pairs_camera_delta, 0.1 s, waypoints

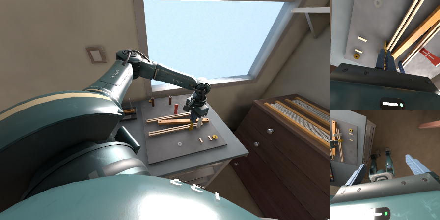R 363 18 91, 0 74 67, 68 49 -54, 110. L 154 55 605, 0 74 67, -48 -59 65, 3. Base. Head 47 42. Camera 547, 0 -74 -67

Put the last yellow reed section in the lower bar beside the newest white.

L: position x=+0 y=-3 z=-2 rotation rx=+0.0 ry=-0.2 rz=+0.2 grip=-3 | base forward=+0 left=+0 turn_left=+0.0 | head pan=-0.7 tilt=-0.3
